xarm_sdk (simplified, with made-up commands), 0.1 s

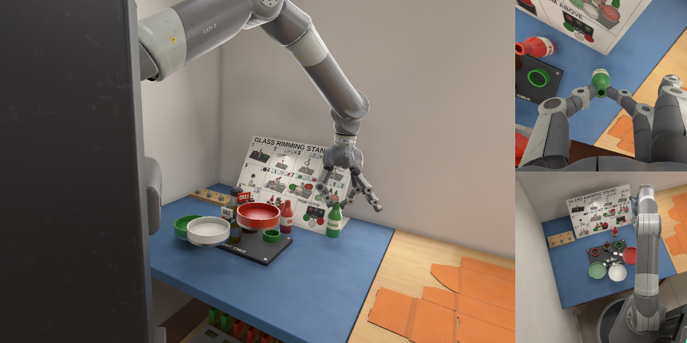R 313 -609 148, 0 0 -100, -38 -93 0, 14, tips 0 -20 175, 30 109 169, 0 17 177, -30 112 167. Base. Camera -484 -129 499, 92 -26 -29, -26 -96 5
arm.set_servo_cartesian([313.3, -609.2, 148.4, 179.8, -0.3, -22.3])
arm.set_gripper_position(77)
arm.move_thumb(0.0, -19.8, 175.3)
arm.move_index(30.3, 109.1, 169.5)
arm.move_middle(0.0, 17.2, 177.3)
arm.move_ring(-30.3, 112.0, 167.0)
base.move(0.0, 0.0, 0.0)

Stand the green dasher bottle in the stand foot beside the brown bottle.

arm.set_servo_cartesian([325.1, -561.5, 154.2, 180.2, 0.0, -22.3])
arm.set_gripper_position(0)
arm.move_thumb(0.0, -7.9, 170.6)
arm.move_index(30.3, 108.8, 168.9)
arm.move_middle(0.0, -1.5, 169.4)
arm.move_ring(-30.3, 104.0, 172.0)
base.move(-0.1, 0.0, 0.0)
